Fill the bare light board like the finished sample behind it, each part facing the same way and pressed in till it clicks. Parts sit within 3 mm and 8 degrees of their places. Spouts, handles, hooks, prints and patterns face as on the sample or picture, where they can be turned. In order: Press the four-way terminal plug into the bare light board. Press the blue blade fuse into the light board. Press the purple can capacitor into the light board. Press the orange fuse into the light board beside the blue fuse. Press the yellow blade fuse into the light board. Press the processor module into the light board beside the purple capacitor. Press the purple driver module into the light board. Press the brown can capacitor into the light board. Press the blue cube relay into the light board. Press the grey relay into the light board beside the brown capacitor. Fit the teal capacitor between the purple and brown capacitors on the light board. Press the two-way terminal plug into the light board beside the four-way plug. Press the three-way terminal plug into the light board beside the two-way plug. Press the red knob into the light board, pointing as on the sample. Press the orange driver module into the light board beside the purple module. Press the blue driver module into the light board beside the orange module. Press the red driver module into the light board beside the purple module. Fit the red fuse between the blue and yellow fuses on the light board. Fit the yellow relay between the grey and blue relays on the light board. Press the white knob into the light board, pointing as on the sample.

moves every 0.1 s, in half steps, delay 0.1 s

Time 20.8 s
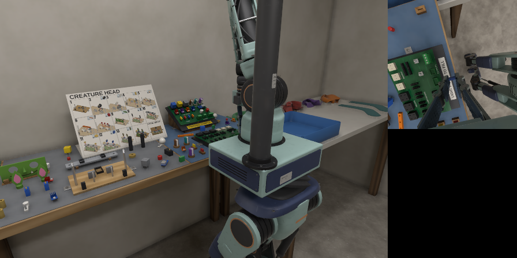C518 R550592514501600500557499418018e533451464

R403500529
R433504526
R464510515
R489514505
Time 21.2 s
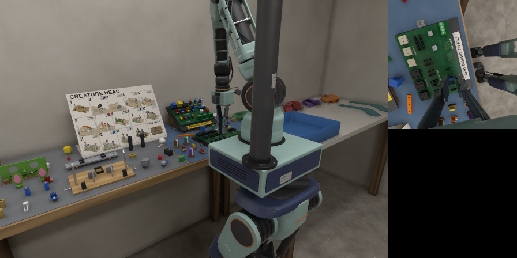C518 R529592519501600499558499418018e524454463

R499516501
R501514501
R501508501
hold
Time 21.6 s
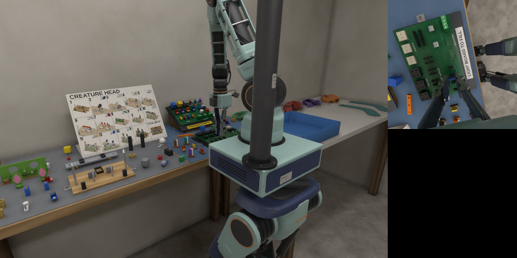C518 R527595520500600500557500418018e522456466

hold
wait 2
R501502499499502501500
R500506497
R500510497501502501500
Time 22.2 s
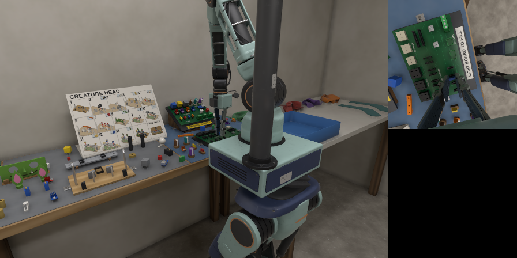C518 R527595520500600499557500418018e522456466

R500512500
R501514501500500500500
R500518500
R500522500
